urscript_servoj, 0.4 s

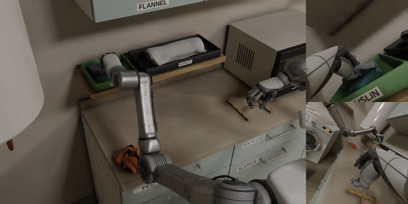R joints 52 47 -25 88 113 -81 -52, 662 -169 114, -2 37 -93, -6 93 37, 42, tips 14 22 134, 25 80 136, 6 80 135, -12 80 132. L joints 52 28 9 83 3 -57 14, 860 464 290, 69 17 -70, -68 -17 -71, 3, tips 17 -40 135, 25 -60 137, 7 -59 135, -12 -59 132. Torso joints 663. Base. Camera -330 543 996, 78 -18 -61, -23 -97 -1
servoj([0.9113, 0.8200, -0.4288, 1.5317, 1.9739, -1.4146, -0.9075]) # right
rq_move(151) # right
set_thumb([0.014, 0.022, 0.134]) # right
set_index([0.025, 0.080, 0.136]) # right
set_middle([0.006, 0.080, 0.135]) # right
set_ring([-0.012, 0.080, 0.132]) # right
servoj([0.9030, 0.4809, 0.1534, 1.4468, 0.0462, -0.9865, 0.2517]) # left
rq_move(248) # left
set_thumb([0.017, -0.040, 0.135]) # left
set_index([0.025, -0.060, 0.137]) # left
set_middle([0.007, -0.059, 0.135]) # left
set_ring([-0.012, -0.059, 0.132]) # left
set_torso([0.663])
set_base([0.000, 0.000, 0.0000])

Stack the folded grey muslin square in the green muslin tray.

set_thumb([0.014, 0.021, 0.134]) # right
set_middle([0.006, 0.081, 0.135]) # right
servoj([0.9273, 0.4901, 0.1510, 1.4338, 0.0620, -1.0248, 0.2483]) # left
rq_move(237) # left
set_thumb([0.017, -0.039, 0.134]) # left
set_index([0.025, -0.062, 0.135]) # left
set_middle([0.007, -0.061, 0.135]) # left
set_ring([-0.012, -0.063, 0.131]) # left
set_base([0.000, 0.000, -0.0001])
